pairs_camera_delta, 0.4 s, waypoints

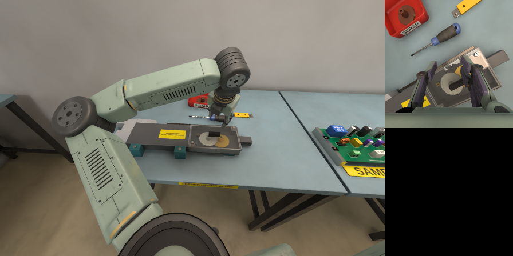R 102 -40 548, 5 38 92, 81 53 -27, 54. Base. Head -17 45. Camera 458, 0 -71 -71

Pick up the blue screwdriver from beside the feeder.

position x=+24 y=-48 z=+52 rotation rx=-13.6 ry=+23.0 rz=+40.3 | base forward=+0 left=+1 turn_left=+0.0 | head pan=+0.4 tilt=-0.5
